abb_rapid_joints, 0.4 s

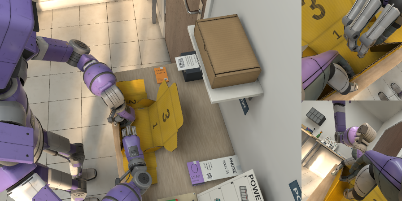R joints 56 50 -78 89 -23 49 65, 363 -52 62, -1 67 -74, -3 74 67, 44, tips 15 17 124, 21 76 125, 4 77 125, -13 76 121. L joints 49 26 -63 111 35 -97 62, 336 34 18, -46 3 -89, -89 6 46, 11, tips 15 -31 125, 20 -57 123, 4 -57 122, -12 -57 121. Torso joints 511. Base. Camera 392 -522 1214, 7 47 -88, 98 -18 -2
T_ROB_R: MoveAbsJ [56.1,50.2,-78.3,89.0,-22.7,48.5,64.7], vmax, fine, tool0;
T_ROB_R: g_MoveTo 44.1;
T_ROB_R: Set_thumb [14.5,17.3,123.8];
T_ROB_R: Set_index [21.2,76.3,125.5];
T_ROB_R: Set_middle [4.1,76.6,125.0];
T_ROB_R: Set_ring [-12.8,76.4,121.4];
T_ROB_L: MoveAbsJ [49.1,26.1,-63.4,110.7,34.9,-97.0,62.5], vmax, fine, tool0;
T_ROB_L: g_MoveTo 11.1;
T_ROB_L: Set_thumb [14.8,-31.0,124.5];
T_ROB_L: Set_index [20.5,-57.0,123.3];
T_ROB_L: Set_middle [4.1,-57.2,122.5];
T_ROB_L: Set_ring [-12.3,-56.6,121.2];
Set_torso [510.9];
Set_base [0.0,0.0,0.0];

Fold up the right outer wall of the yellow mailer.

T_ROB_R: MoveAbsJ [50.0,55.4,-73.5,94.7,-17.7,38.5,61.6], vmax, fine, tool0;
T_ROB_R: g_MoveTo 43.3;
T_ROB_R: Set_thumb [14.9,18.6,123.5];
T_ROB_R: Set_index [21.1,76.4,125.5];
T_ROB_R: Set_middle [4.1,76.7,125.0];
T_ROB_R: Set_ring [-12.8,75.8,121.4];
T_ROB_L: MoveAbsJ [48.7,26.1,-63.5,109.8,35.7,-96.7,62.0], vmax, fine, tool0;
T_ROB_L: g_MoveTo 14.2;
T_ROB_L: Set_thumb [14.4,-33.2,123.9];
T_ROB_L: Set_index [20.6,-60.5,124.7];
T_ROB_L: Set_middle [4.1,-62.6,124.9];
T_ROB_L: Set_ring [-12.3,-56.5,121.2];
Set_base [-0.1,0.0,0.0];
